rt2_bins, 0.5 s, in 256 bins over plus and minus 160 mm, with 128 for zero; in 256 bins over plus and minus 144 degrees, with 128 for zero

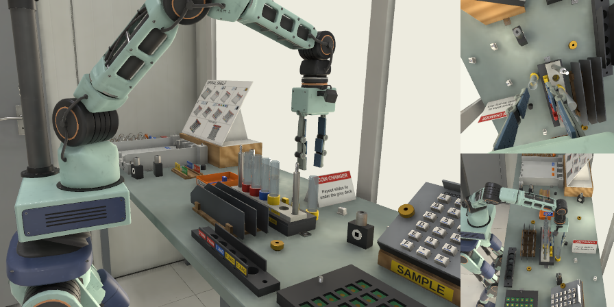R 547 -156 170, 0 0 -100, -100 -8 0, 44. Base. Camera -27 -887 383, 42 88 -21, 90 -43 0

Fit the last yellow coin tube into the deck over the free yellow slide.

0 134 126 118 128 128 128 174 128 128 128
